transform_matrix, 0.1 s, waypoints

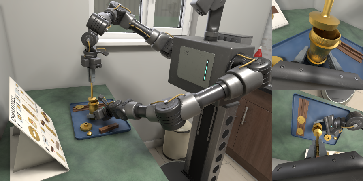R 558 -287 231, 0 0 -100, -32 95 0, 10. L 550 -290 24, 32 -83 -46, -93 -36 0, 63. Camera 867 647 577, -49 -78 -38, -86 51 5
right matrix: -0.949 -0.315 0.005 0.558 -0.315 0.949 0.000 -0.287 -0.004 -0.002 -1.000 0.231; gripper: 0.010
left matrix: 0.166 -0.932 0.322 0.550 -0.433 -0.362 -0.825 -0.290 0.886 -0.003 -0.464 0.024; gripper: 0.063

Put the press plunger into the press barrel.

right matrix: -0.952 -0.308 0.003 0.548 -0.308 0.952 0.001 -0.288 -0.003 0.000 -1.000 0.220; gripper: 0.006
left matrix: 0.170 -0.931 0.323 0.549 -0.434 -0.365 -0.823 -0.290 0.885 0.000 -0.466 0.025; gripper: 0.053
